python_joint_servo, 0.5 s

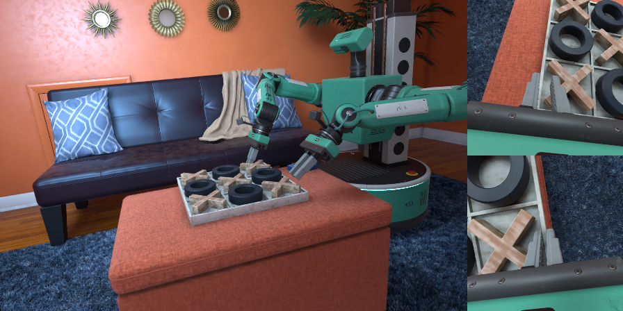R joints 107 -12 -113 64 92 -67 77, 682 180 454, 43 1 -90, 0 -100 -1, 6. L joints 122 81 -123 105 68 -42 36, 655 516 508, 77 0 -64, 0 -100 0, 17. Torso joints 60. Camera 1021 1230 788, -25 -93 -26, -96 28 -9
right.servo_j([1.865, -0.202, -1.974, 1.121, 1.601, -1.161, 1.350])
right.gripper.move(0.006)
left.servo_j([2.130, 1.405, -2.154, 1.838, 1.180, -0.739, 0.621])
left.gripper.move(0.017)
torso.move(0.060)

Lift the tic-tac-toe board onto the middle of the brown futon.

right.servo_j([1.889, -0.149, -1.976, 1.224, 1.587, -1.162, 1.394])
right.gripper.move(0.000)
left.servo_j([2.131, 1.408, -2.151, 1.851, 1.171, -0.747, 0.632])
